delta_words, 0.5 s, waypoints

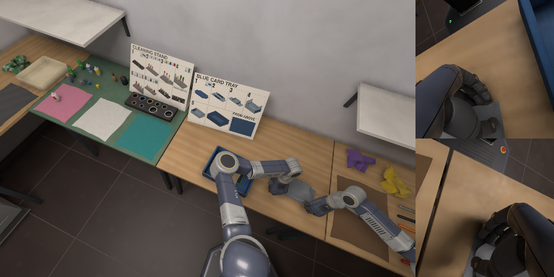R 585 971 201, 23 86 45, -67 47 -58, 30, tips 15 25 124, 21 69 125, 4 69 125, -13 70 121, -28 71 109. L 382 972 309, 12 86 50, 13 -51 85, 28, tips 15 -26 124, 21 -68 125, 4 -68 125, -13 -68 122, -27 -70 110. Base. Camera 1004, 4 86 50, 100 -5 0

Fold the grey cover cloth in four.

R right 10 up 12 near 23 tipaway 0 open 1t500500500i500500500m500500500r500500500l500501500 L left 24 up 14 near 8 tipaway 0 open 3t500502500i500499500m500499500r500498500l500497500 B500500500
